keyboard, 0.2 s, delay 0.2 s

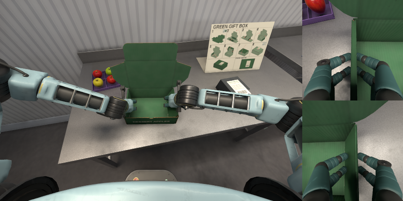R 116 510 353, -6 87 48, 100 6 1, 18, tips 19 -17 128, 19 18 129, -19 19 129, -19 -21 129. L -127 524 349, -1 81 59, 100 0 2, 3, tips 19 11 126, 19 -8 125, -19 -8 125, -19 11 126. Base. Head 0 54. Camera 562, 0 81 59, 100 0 0

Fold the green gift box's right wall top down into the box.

R> f2 s1 i1 x18 thumb 0 1 0 index 0 -1 0 middle 0 -2 0 ring 0 2 -1 L> x3 index 1 -1 1
